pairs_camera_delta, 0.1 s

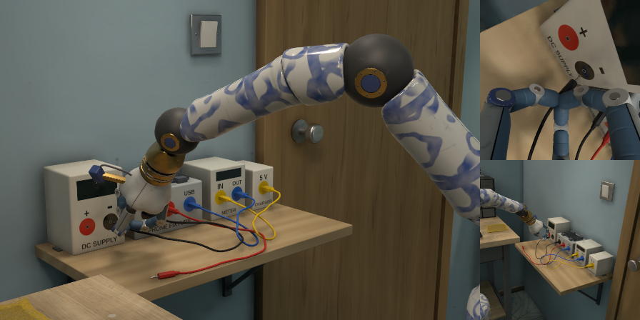R -206 121 1140, -44 66 61, 38 -48 79, 1, tips 0 -9 133, 5 3 131, -8 6 133. Base. Camera 398, 0 -98 -20

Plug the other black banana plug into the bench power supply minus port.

position x=-1 y=+0 z=+1 rotation rx=+0.0 ry=+0.5 rz=+0.1 grip=-1 thumb thumb_x=+0 thumb_y=+6 thumb_z=-4 index index_x=-4 index_y=-3 index_z=-3 middle middle_x=+8 middle_y=-7 middle_z=-7 | base forward=+0 left=+0 turn_left=+0.0
